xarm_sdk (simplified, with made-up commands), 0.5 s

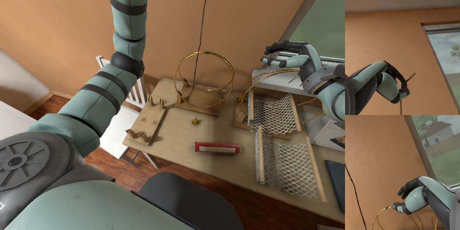R 527 -70 1160, 24 94 -23, 94 -17 28, 20, tips 13 23 105, 18 55 105, 3 56 106. L 549 104 1450, 77 -57 -27, -50 -30 -81, 0, tips 15 -33 91, 16 -43 92, 5 -38 53. Base. Head 24 49. Camera 131 31 1353, 50 27 -82, 40 -91 -5
right.set_servo_cartesian([526.8, -69.5, 1160.4, 129.2, -68.6, 128.5])
right.set_gripper_position(210)
right.move_thumb(13.0, 23.0, 104.6)
right.move_index(17.8, 55.4, 105.4)
right.move_middle(3.2, 55.6, 105.6)
left.set_servo_cartesian([548.8, 104.2, 1449.6, -108.3, -31.4, -116.7])
left.set_gripper_position(0)
left.move_thumb(14.6, -32.7, 91.1)
left.move_index(16.0, -42.9, 92.0)
left.move_middle(5.5, -37.6, 53.1)
base.move(0.0, 0.0, 0.0)
head.move(23.9, 48.8)

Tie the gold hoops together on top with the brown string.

right.set_servo_cartesian([526.8, -69.6, 1160.4, 129.3, -68.6, 128.4])
right.move_thumb(13.1, 22.8, 104.6)
right.move_index(17.7, 55.2, 105.7)
left.set_servo_cartesian([557.5, 161.7, 1465.3, -108.8, -32.5, -114.6])
left.set_gripper_position(2)
left.move_thumb(15.6, -40.3, 86.7)
left.move_index(17.5, -35.8, 87.7)
left.move_middle(5.4, -37.7, 53.0)
